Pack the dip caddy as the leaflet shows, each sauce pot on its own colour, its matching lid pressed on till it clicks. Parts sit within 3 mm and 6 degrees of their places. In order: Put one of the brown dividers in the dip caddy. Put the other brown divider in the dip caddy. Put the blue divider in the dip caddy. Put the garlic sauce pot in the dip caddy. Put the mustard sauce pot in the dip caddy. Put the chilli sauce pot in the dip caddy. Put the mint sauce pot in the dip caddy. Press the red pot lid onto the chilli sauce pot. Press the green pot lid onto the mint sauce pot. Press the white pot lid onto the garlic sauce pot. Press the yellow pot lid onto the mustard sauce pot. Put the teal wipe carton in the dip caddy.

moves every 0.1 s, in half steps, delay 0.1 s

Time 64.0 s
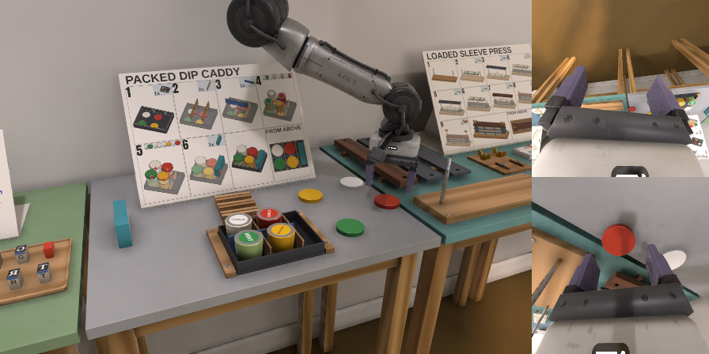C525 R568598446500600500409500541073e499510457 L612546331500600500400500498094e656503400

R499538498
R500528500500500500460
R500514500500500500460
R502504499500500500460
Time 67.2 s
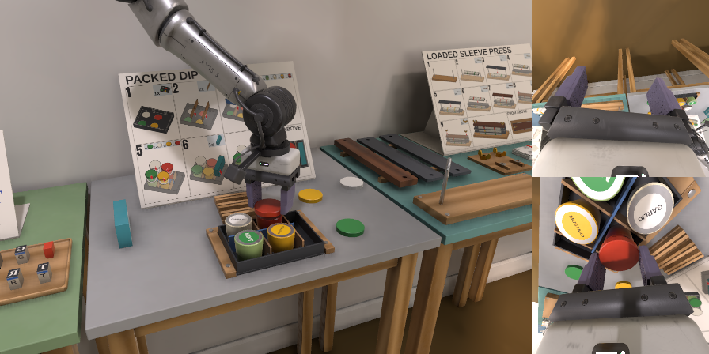C525 R503592415500600500409500541054e447492440 L612546331500600500400500498094e656503400

R502510499
R502512499
R502512499
R500512500
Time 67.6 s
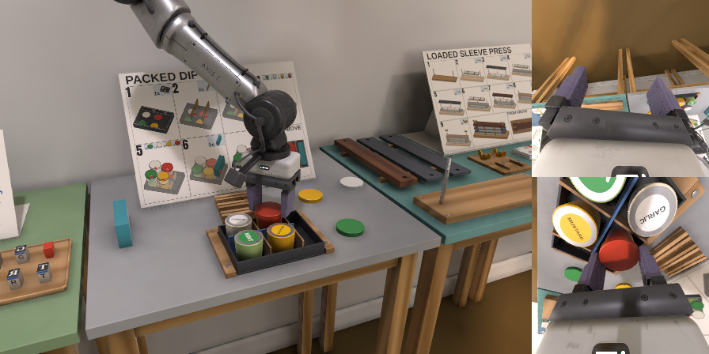C525 R504594415500600500409500541054e448493440 L612546331500600500400500498094e656503400

R500510500
R500510500
R500512500
R500516500
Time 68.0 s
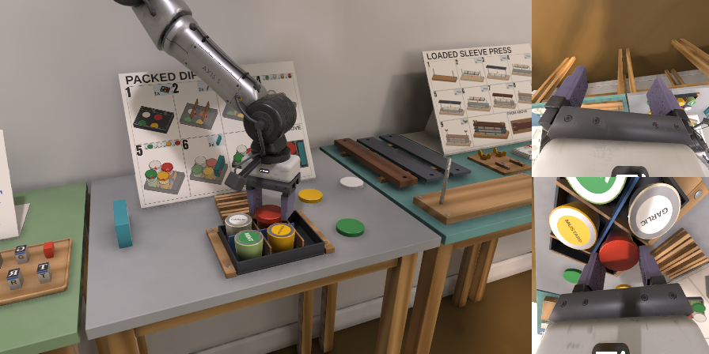C525 R504595415500600500409500541054e449494440 L612546331500600500400500498094e656503400

R500518500
hold
R500516500
R500510500
R500504500
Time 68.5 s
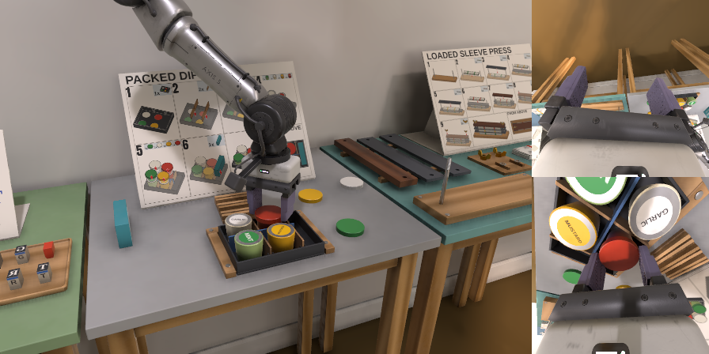C525 R504596415500600500409500541054e449494440 L612546331500600500400500498094e656503400

R500502500
hold
hold
R500500500
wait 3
R500500500500500500510
R500500500500500500508
hold
hold
